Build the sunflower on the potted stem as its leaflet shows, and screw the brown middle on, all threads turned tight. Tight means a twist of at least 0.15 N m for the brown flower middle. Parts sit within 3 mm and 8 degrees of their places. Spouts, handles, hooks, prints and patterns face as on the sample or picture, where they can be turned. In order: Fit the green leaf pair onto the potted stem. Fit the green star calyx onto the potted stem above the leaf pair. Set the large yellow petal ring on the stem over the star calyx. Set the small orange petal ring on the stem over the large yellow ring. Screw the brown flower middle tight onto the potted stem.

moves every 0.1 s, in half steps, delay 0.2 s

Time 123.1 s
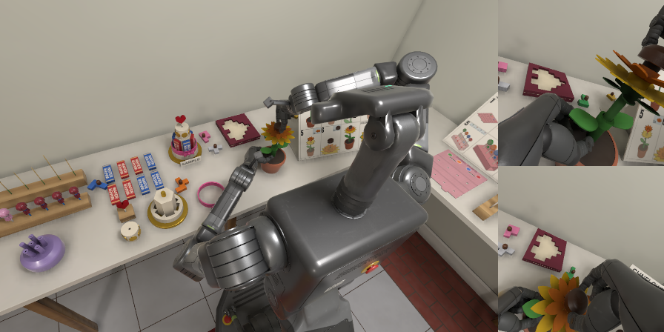C550 R543662436500600500504500600021t515522624i514573625m506543569r490540561l479540555e613591415 L538703433580542543546503411002t519466623i518441624m507457574r490459565l479460559e476700319

R499502497500612500500
R497502498498610499500m500500497r499501498l500501498
R497502498498608499500
R498502499500604500500e457518503
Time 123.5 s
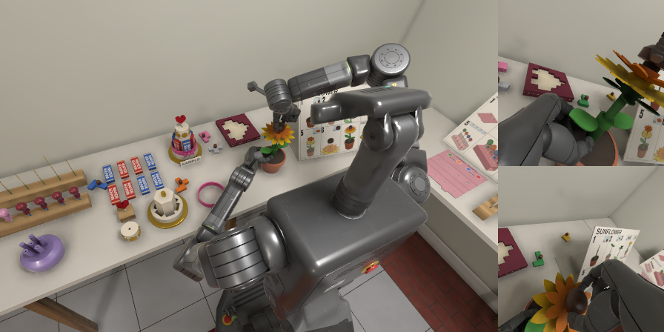C550 R543662436500600501573500569021t515522624i516573625m506543566r491541558l479540553e595590414 L538703433580542543546503411002t519466623i518441624m507457574r490459565l479460559e476700319

R499502497500602500500m500501499r500501499l500501499
R498500499500600500500
R498502499500592500500
R499500497500570500500r500502499
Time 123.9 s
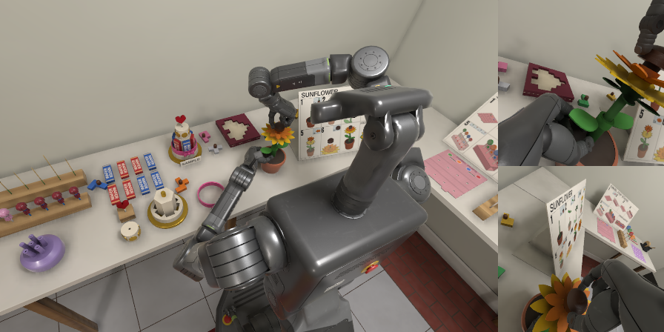C550 R543662435500600500600500504022t515522624i516572625m506544563r490541557l478541551e586593415 L538703433580542543546503411002t519466623i518441624m507457574r490459565l479460559e476699319

R499500497500548500500
R499500497500534500500e506510506
R499502497500532500500
R499502497500492500500
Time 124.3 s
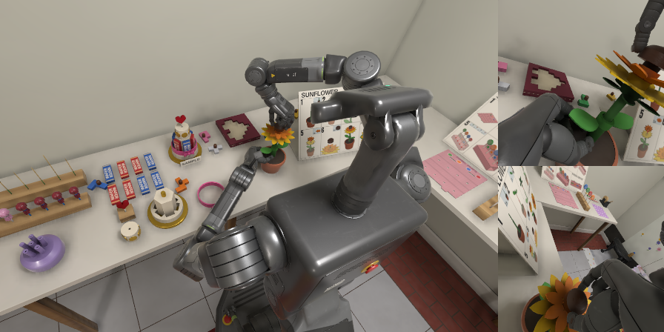C550 R543662436500600500592500461022t515522624i516572625m506544563r490543556l478542551e586596416 L538703433580542543546503411002t519466623i518441624m507457574r490459565l479460559e476699319

hold
hold
hold
hold
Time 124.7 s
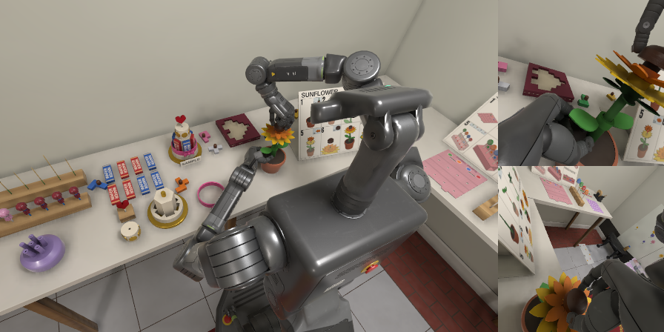C550 R543662435500600500592500461022t516522624i516572625m506544563r490543556l478542551e586595415 L538703433580542543546503411002t519466623i518441624m507457574r490459565l479460559e476700319

R499502497500510500500
R499502497500522500500
R499500497500542500500
R499500497500560500500
R499502497500576500500
